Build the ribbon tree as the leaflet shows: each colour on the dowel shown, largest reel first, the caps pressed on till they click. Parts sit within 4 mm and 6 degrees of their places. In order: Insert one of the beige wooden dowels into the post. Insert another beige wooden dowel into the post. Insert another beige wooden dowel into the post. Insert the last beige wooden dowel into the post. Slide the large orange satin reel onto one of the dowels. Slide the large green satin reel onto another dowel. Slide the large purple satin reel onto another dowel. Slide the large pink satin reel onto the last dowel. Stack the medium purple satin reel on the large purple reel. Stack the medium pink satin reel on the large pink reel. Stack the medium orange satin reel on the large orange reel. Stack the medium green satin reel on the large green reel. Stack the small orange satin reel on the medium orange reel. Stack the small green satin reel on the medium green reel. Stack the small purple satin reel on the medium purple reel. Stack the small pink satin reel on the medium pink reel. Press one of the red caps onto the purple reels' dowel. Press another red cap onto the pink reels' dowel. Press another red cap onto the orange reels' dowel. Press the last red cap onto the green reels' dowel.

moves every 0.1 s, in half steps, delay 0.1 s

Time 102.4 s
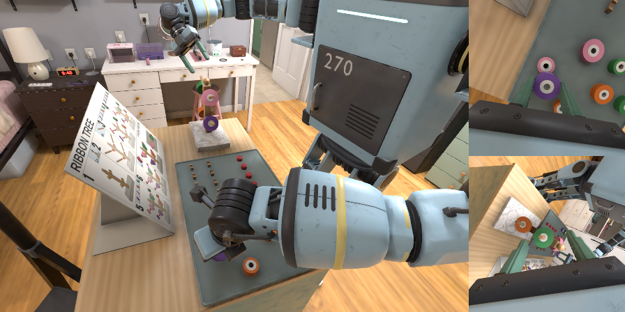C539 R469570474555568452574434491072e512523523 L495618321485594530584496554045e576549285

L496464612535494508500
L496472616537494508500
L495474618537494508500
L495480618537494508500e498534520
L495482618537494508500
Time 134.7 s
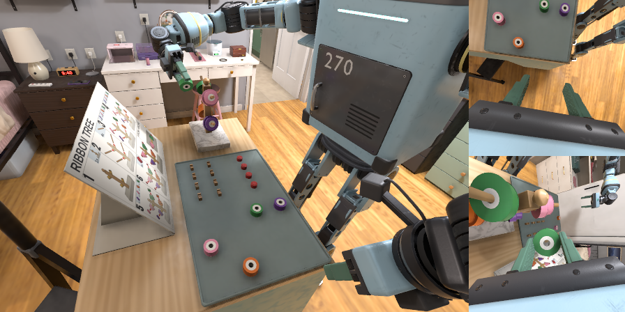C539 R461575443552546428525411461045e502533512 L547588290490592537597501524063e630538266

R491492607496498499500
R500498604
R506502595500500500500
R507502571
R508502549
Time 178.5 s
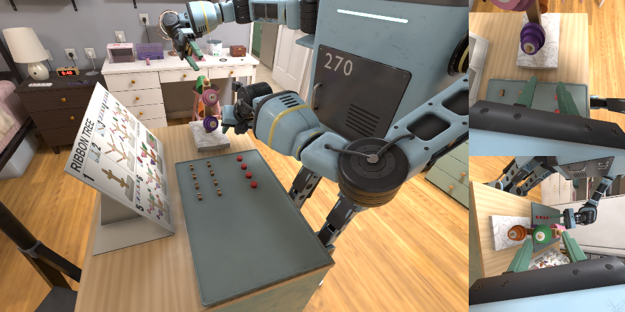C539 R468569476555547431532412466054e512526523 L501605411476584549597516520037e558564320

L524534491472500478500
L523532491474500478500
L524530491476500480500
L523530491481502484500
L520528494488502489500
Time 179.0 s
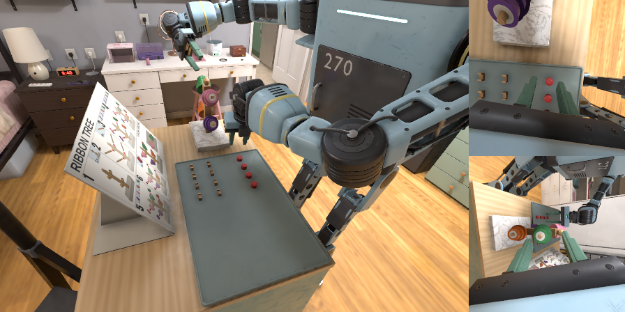C539 R468569476555547431532412466054e512526523 L507614408493596528598502518037e553560327

L511516498
L504506499
hold
L500500500
L500502500
L500520502
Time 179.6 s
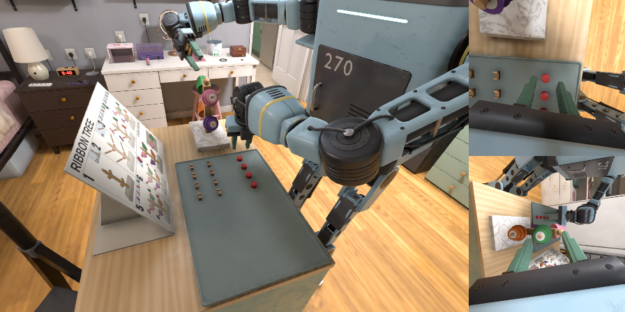C539 R468569476555547431532412466054e512526523 L509617408495596526598501517037e553561328

L500542502
L499552504
L497550503e507514514
L500538502
L500522500
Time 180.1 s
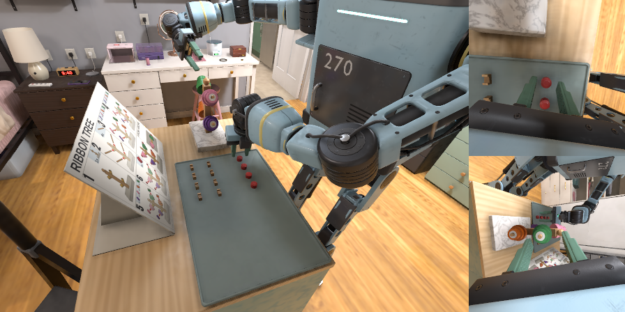C539 R468569476555547431532412466054e512526523 L509628408495596526598500517037e555565331

L500512500
L500504500
hold
L500500500500500500463
hold
hold
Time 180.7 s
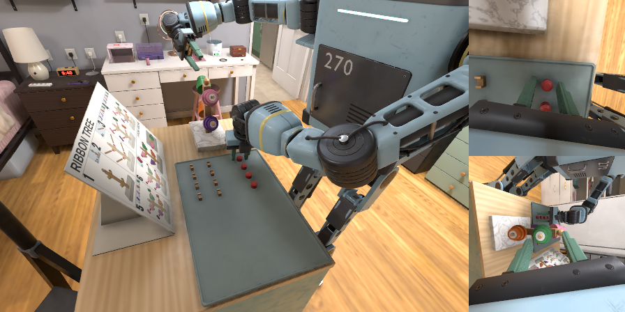C539 R468569476555547431532412466054e512526523 L508630408495596526598501517028e556566332

hold
L500498500
L496486501502500500500
L489472502506500499500
L485470505516498501500
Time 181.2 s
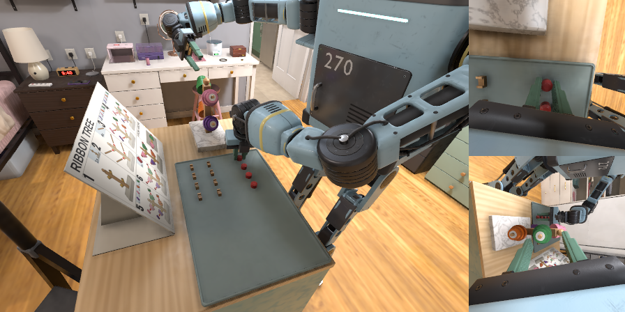C539 R468569476555547431532412466054e512526523 L508628409495596527598501517020e555565331

L482476508526498504500
L480480508534496505500
L477478509535496508500
L476476509535496508500
L477476509537496508500e523520478
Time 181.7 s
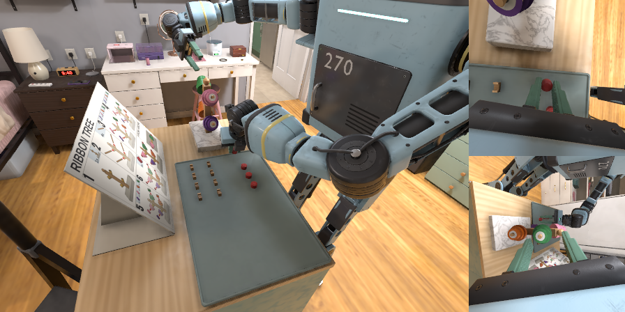C539 R468569476555547431532412466054e512526523 L502621411490585551598500520020e560570325

L478476508537496510500
L476476507535496510500
L478476508535496510500
L478476506534496511500
L478476506534496511500
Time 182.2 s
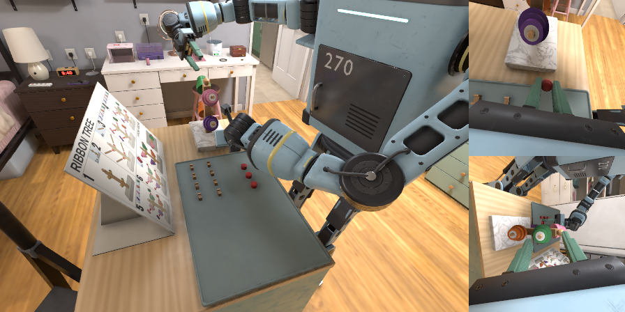C539 R468569476555547431532412466054e512526523 L496614413481563576597501524020e567576322

L478474508536496512500
L478474506536496512500
L478474506534496513500
L480476506532498513500
L481478504528498512500
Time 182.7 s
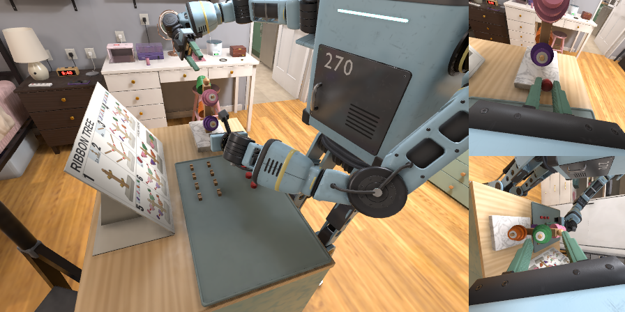C539 R468569476555547431532412466054e512526523 L490607414473533591596504527020e574585328

L483480502521498509500
L485482501513498507500
L491490502507498504500
hold
L500500500
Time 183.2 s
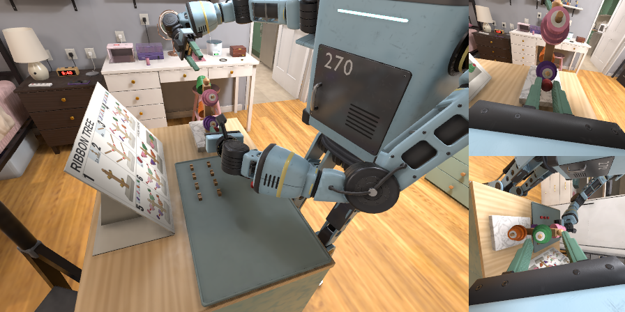C539 R468569476555547431532412466054e512526523 L487603414470517594595505529020e574586333

hold
hold
L498496508500502500500
L497490514
L496488518
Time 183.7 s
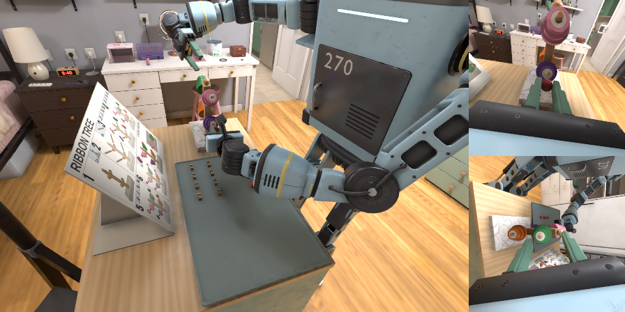C539 R468569476555547431532412466054e512526523 L486602415471517594596505529020e573586334

L496490520498500500500
L496496518
L495500513
L496504511
L496504511
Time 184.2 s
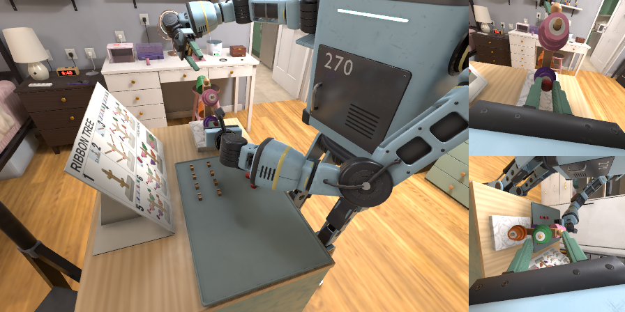C539 R468569476555547431532412466054e512526523 L485601420471518594596505529020e572585336

L496506511
L496506509
L499502506
hold
hold
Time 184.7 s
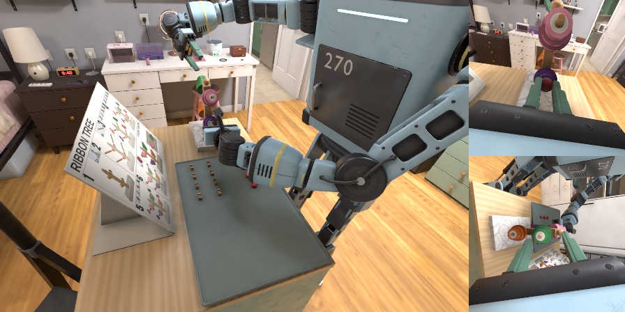C539 R468569476555547431532412466054e512526523 L485602422471518594596505529020e571585338

hold
L499504506
L498506510
L495506515
L495508515
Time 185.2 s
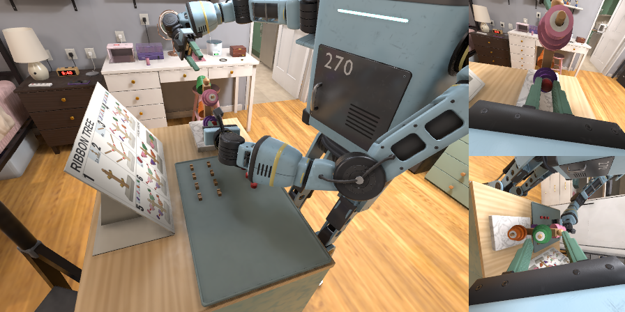C539 R468569476555547431532412466054e512526523 L484603423471518594596505529020e570584340

L497508516
hold
hold
L499506514
L499506512
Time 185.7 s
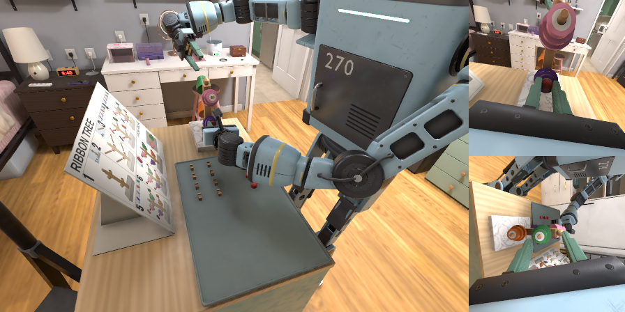C539 R468569476556547431532412466054e512526523 L484603423471518594596505529020e570584341

L503502507
L504498501498502500517
L502498498
hold
hold
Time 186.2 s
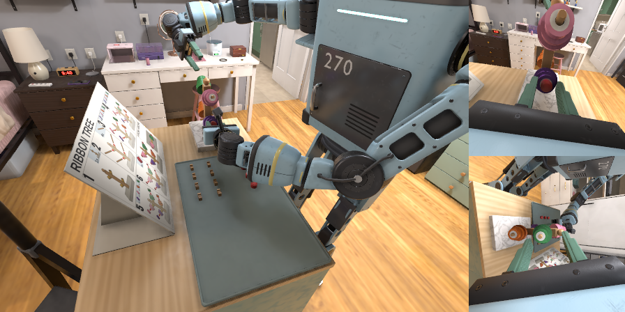C539 R468569477555547431532412466054e512526523 L484603423471518594596506528037e570584340

L501498496e498498489
L507496485493500496500
L517494471483500494500
L522496466475502493500
L523504468470504489500
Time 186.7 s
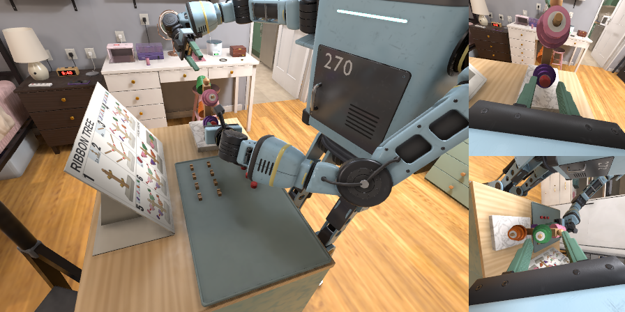C539 R468569476555547431532412466054e512526523 L487602418472530591596505527037e570582330

L527510471466504489500
L529512471466504489500
L531514472468504489500
L530518474468502489500e481460465
L532520474465502490500e482460471
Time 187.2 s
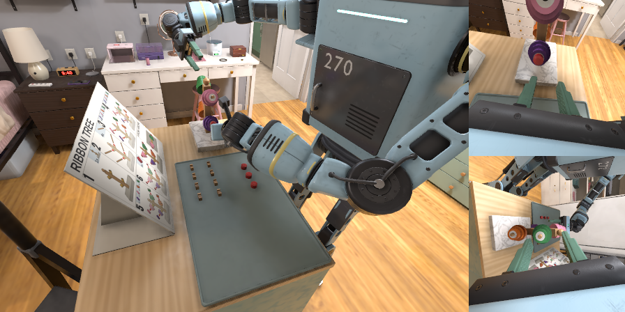C539 R468569476555547431532412466054e512526523 L495606411479559578597503523037e565572318

L532520474465504490500
L533522472466502489500
L533522472466502489500
L532520474465502490500
L534520475465502490500
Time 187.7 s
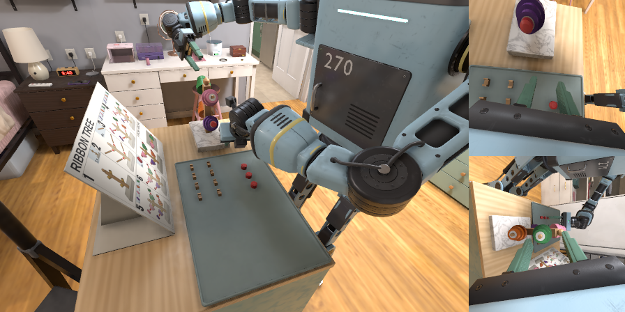C539 R468569476556547431532412466054e512526523 L504611403487582555598502521037e561564314

L532520474467500491500
L530518474471500492500
L529516478478502495500e490482498
L525514481484502497500
L515508489
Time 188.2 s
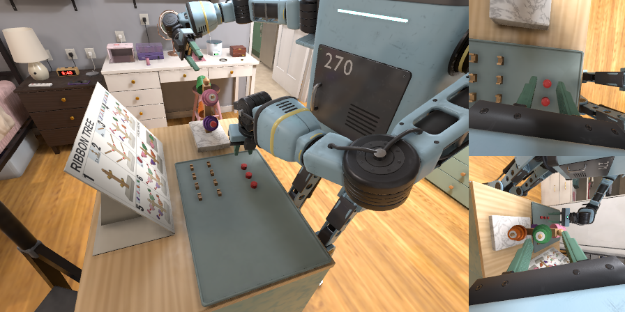C539 R468569476555547431532412466054e512526523 L512616397492594534598501520037e558560314

hold
hold
L500500500
L500504500
L500522502
L499542504
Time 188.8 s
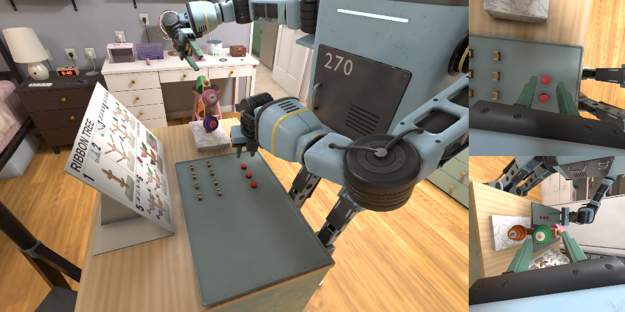C539 R468569476555547431532412466054e512526523 L512618397493594534598500520037e559561314

L499550504
L499550504
L499538504
L500524502
L500510500
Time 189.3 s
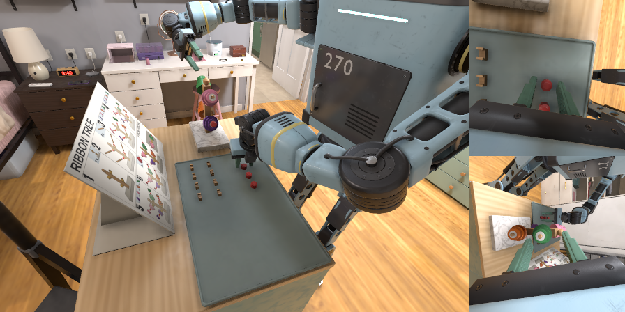C539 R468569476555547431532412466054e512526523 L512629398493594534598501520037e561566317

hold
hold
L500500500500498500463
hold
hold
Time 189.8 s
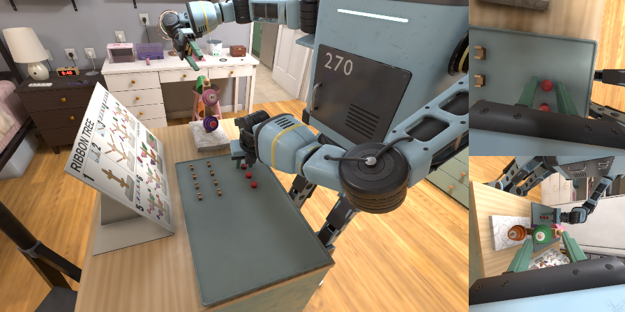C539 R468569476555547431532412466054e512526523 L512630398492594533598501521020e561566317

hold
L500498500
L496482501
L490466506504500501500e489482494
L483456513515500505500
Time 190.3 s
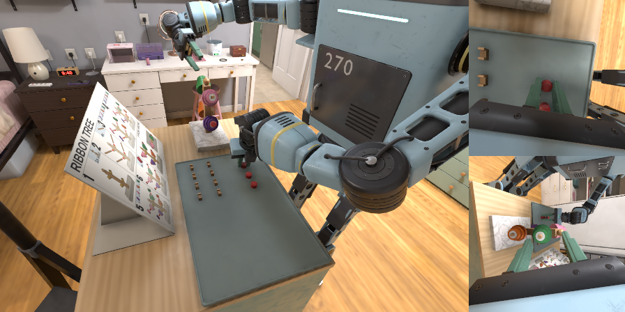C539 R468569476555547431532412466054e512526523 L511626398492594535598501521020e560565317

L478454518525500509500
L475454519532500511500
L475454519534500513500
L475454519536500514500
L475452519536500514500
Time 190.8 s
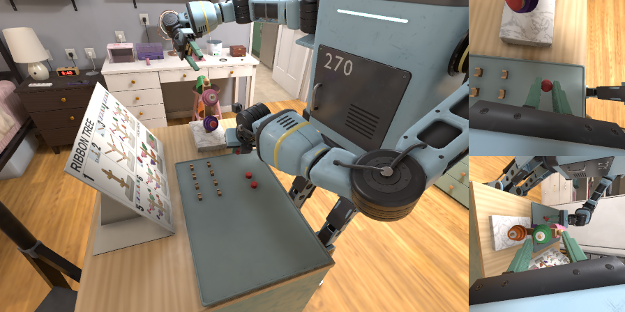C539 R468569476555547431532412466054e512526523 L505613403483579559598505521020e564567312

L475452519536500512500
L475452519534500511500
L474450517534498511500e515516499
L474448517536500512500
L474448517536500512500
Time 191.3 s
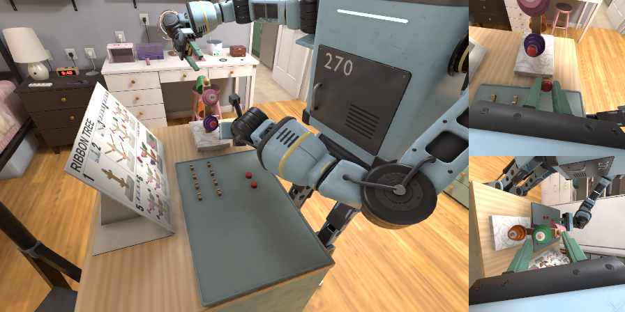C539 R468569476555547431532412466054e512526523 L498600408476553581597508524020e569572311

L473448519537500510500
L473446519537500510500
L474446517535500510500
L474446515533498509500
L475448513531498509500
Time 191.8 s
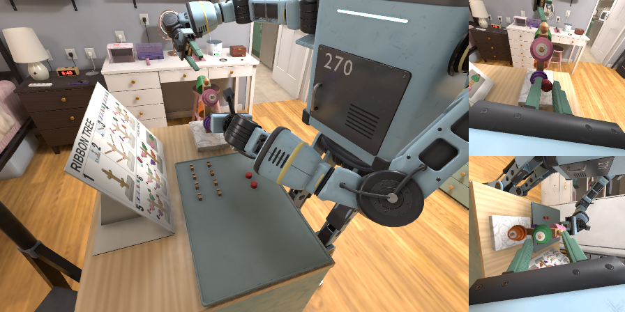C539 R468569476555547431532412466054e512526523 L491585412472522594596509527020e571579319

L479456512523500507500
L481464510514500503500
L489478506
hold
hold
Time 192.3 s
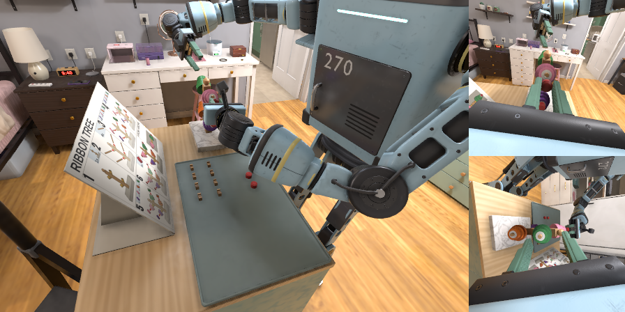C539 R468569476555547431532412466054e512526523 L487577414471510595596508528020e570581325

hold
L499496506
L495490513500502500500
L494488517502502500500
L494490517502502500500
L495496515
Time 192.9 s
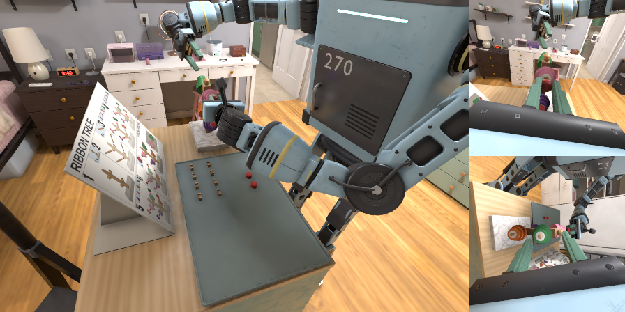C539 R468569476555547431532412466054e512526523 L486575417473509596596508527020e568580327

L495500513
L497504514
L497506514
L496506511
L496504509
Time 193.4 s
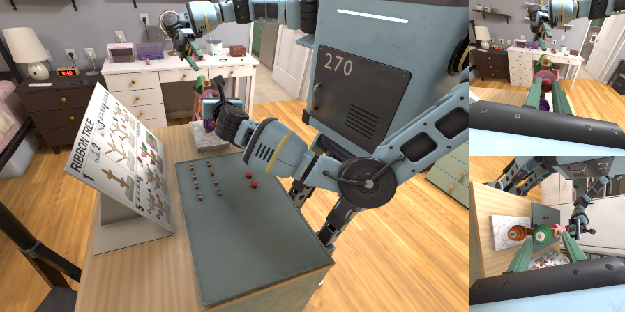C539 R468569476555547431532412466054e512526523 L485576421473509596596508526020e567579330

L499502506
hold
hold
hold
L497502503
L496506509
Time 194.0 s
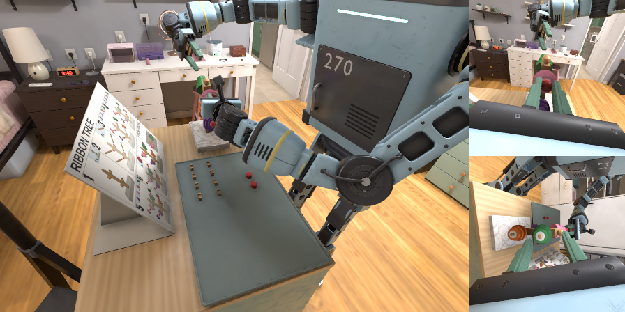C539 R468569476555547431532412466054e512526523 L485576422473509596596508527020e567579331

L495508515
L497508516
L497508516
hold
L497508514
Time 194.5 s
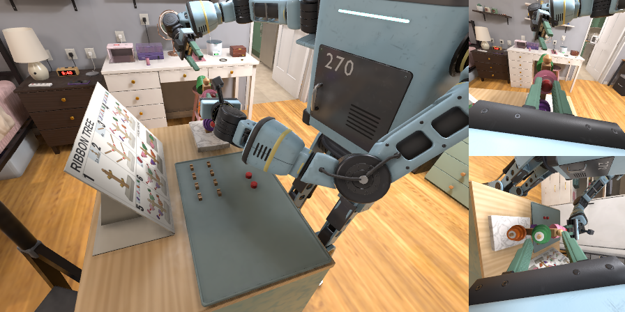C539 R468569476555547431532412466054e512526523 L484577423473508596596508527020e566579333

hold
L499506512
L501504506
L502500500498500500517
L502500498e498494489
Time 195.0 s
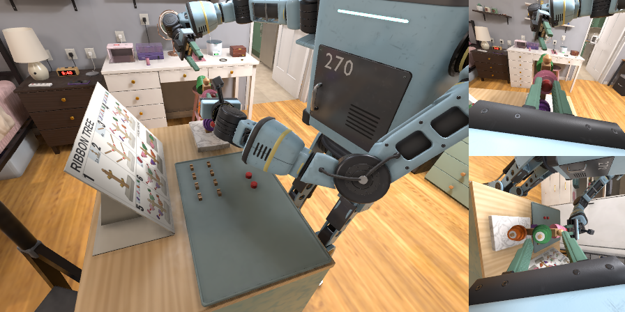C539 R468569476555547431532412466054e512526523 L484577423472508596596508527021e566580332

hold
hold
R503500497 L501500494
R512490480 L507498477496500499500
R523478458 L516496454492500498540
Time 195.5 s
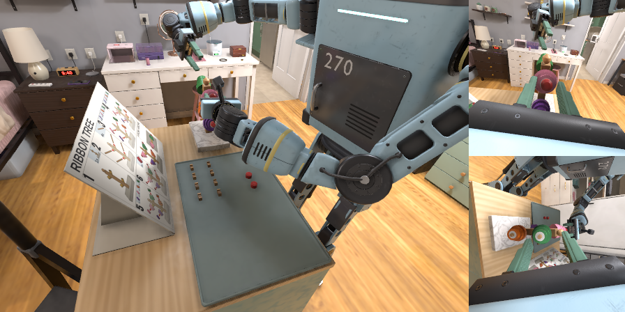C539 R469568475555547431532412466054e513526524 L485577421473510596596508527037e567579329

R537468434 L523498431483500494540
R546464418500500500483 L527500420473502490540
R550466411 L528502416468502489540
R550472409503498503500 L528504416466500489540
R550480409511494504500 L528502416466500489500
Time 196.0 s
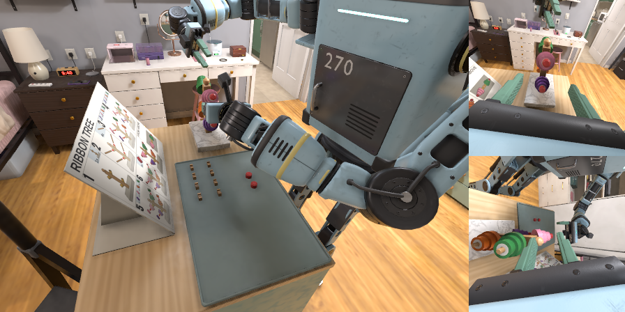C539 R481560453556548432533412465037e518523527 L492577400474535590597507525099e569569308

R550488409519490508500 L529502414466500489500e507438428
R550500409524486511500 L527502412466500487500
R550510411528484512500e453498461 L529502412466500487500
R550520412528486514500e447496452 L529502414466502489500
R547530414529486517500e439498440 L529502412466502489500
